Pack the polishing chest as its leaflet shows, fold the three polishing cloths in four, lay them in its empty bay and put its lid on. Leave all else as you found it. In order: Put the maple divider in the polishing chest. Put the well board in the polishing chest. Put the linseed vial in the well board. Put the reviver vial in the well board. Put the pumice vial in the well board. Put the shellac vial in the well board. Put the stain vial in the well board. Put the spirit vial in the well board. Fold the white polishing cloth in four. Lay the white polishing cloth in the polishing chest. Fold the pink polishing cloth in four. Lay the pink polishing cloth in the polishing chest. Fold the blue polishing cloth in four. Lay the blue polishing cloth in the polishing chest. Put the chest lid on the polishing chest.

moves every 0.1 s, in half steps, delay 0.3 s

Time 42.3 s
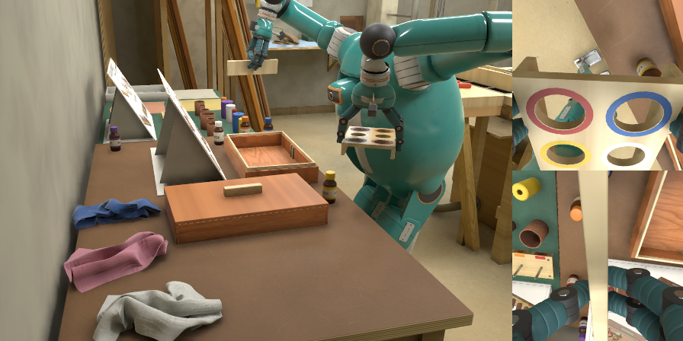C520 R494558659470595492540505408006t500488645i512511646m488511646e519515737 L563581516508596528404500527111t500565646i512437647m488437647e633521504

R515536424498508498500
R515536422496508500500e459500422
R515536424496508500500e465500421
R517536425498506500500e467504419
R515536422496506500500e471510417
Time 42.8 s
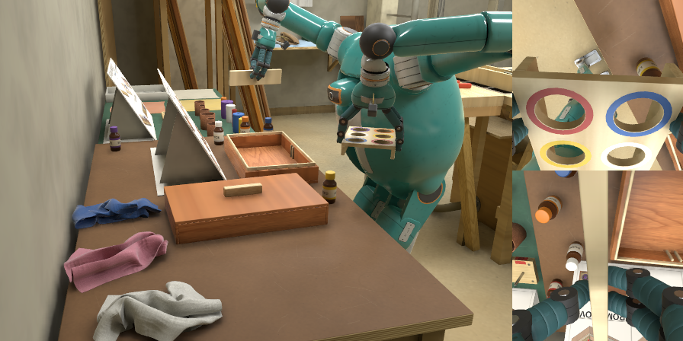C520 R498568640470595493534503406006t500488645i512512646m488511646e507515719 L563581516508596528404500527111t500565646i512437647m488437647e633521504

R515538424496506500500e477512417
R515538426498506500500e481512417
R515538428498508498500e485516419
R512546436496506498500e488522430
R510552444496504500500
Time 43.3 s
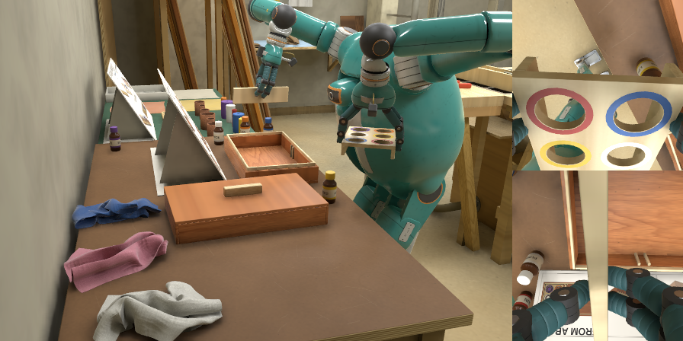C520 R502577622470595493529502404006t500488645i512512646m488511646e500517696 L563581516508596528404500527111t500565646i512437647m488437647e633520504

R506564456
R503566466
R501558478
R500544486
R502524494
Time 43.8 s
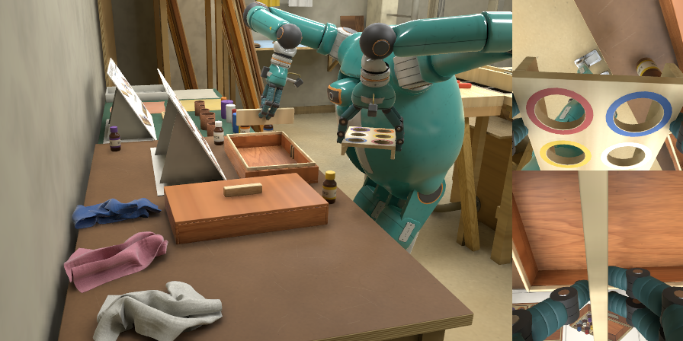C520 R505592606471595493524500403006t500488645i512512646m488511646e497526680 L563581516508596528404500527111t500565646i512437647m488437647e633521504

hold
R500500500
hold
R500500500
R500504500
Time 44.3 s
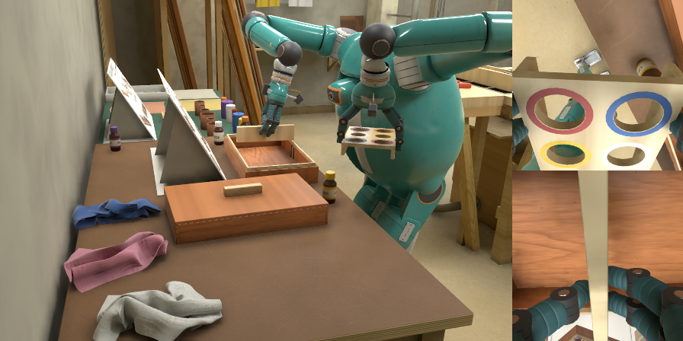C520 R505600603471595492524500403006t500488645i512512646m488511646e497529677 L563581516508596528404500527111t500565646i512437647m488437647e633521504

R500508498
R498510498
R498510498
R498510498
R500512498
R500512500
